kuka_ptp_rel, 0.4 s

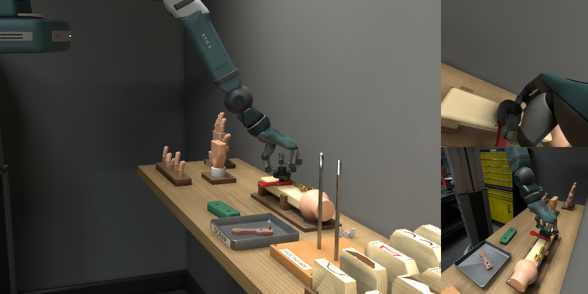R joints 1 86 66 -10 4, 720 3 86, 2 4 -100, 100 -8 2, 8, tips 18 30 106, 18 62 108, 7 45 63. Torso joints 935. Camera 500 -1537 458, 3 98 -19, 100 -4 0

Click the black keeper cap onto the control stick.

PTP_REL {A1 -0.02, A2 2.73, A3 -2.84, A4 0.26, A5 0.01}
GRIP(0.0)
